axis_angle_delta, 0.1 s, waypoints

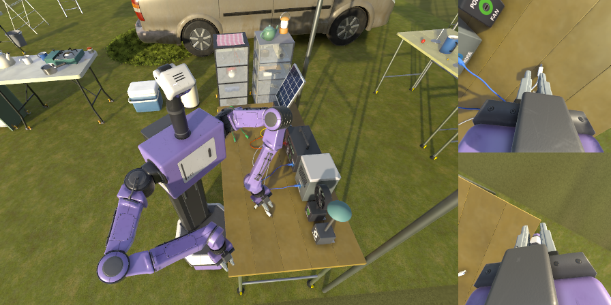R 454 -172 115, 37 -2 -93, -7 -100 0, 24. L 403 181 79, 40 19 -89, -13 -96 -26, 17. Base. Camera 677 -330 1154, -48 45 -75, 72 69 -4

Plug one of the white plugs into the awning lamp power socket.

right position: 0.0 0.0 0.0; rotation: -0.51 -0.03 0.86 0.6
left position: 1.1 -2.0 -1.3; rotation: 0.99 -0.14 -0.06 9.0
base: 0.0 0.0 0.0
